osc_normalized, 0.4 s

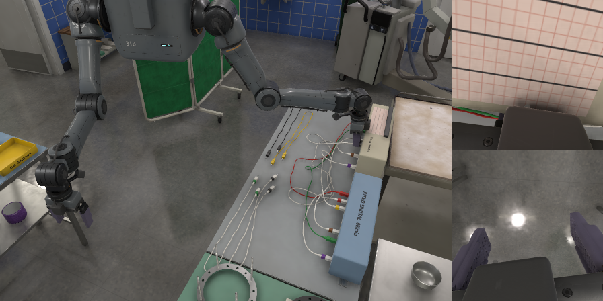R 584 -151 100, 0 0 -100, 0 -100 0, 94. L -32 798 52, 3 14 -99, 97 -24 0, 11. Base. Camera 1197 503 996, -75 -17 -65, -19 98 -3

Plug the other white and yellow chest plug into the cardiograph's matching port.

[0.000, 0.000, 0.000, 0.000, 0.000, 0.000, -1.00, 0.003, 0.007, 0.000, 0.007, -0.001, 0.001, 0.99, -0.001, -0.002, 0.000]
